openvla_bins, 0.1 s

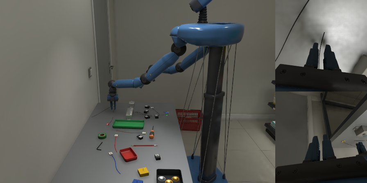R 28 -50 2496, -54 84 6, 36 29 -89, 13. L -218 148 2170, 2 95 31, 100 0 -5, 18. Base. Camera 853, -2 -95 -32

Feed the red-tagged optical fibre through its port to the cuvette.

128 128 128 128 128 128 34 128 133 129 128 128 128 48 128 128 128
